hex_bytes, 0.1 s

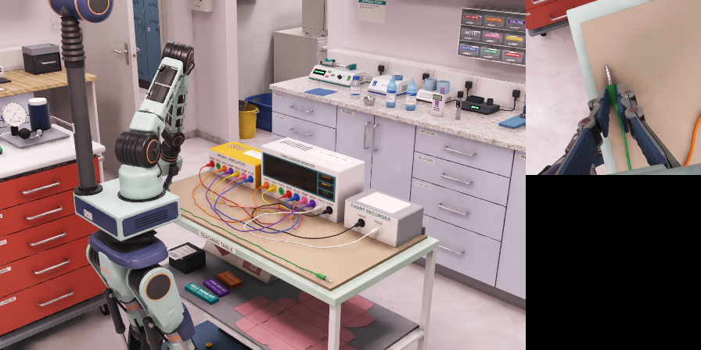R -399 1000 2357, -24 94 25, 73 0 68, 12. Base. Camera 1036, 0 36 93, 100 0 0

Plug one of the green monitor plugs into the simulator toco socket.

8128027C1800800800FF3800800800
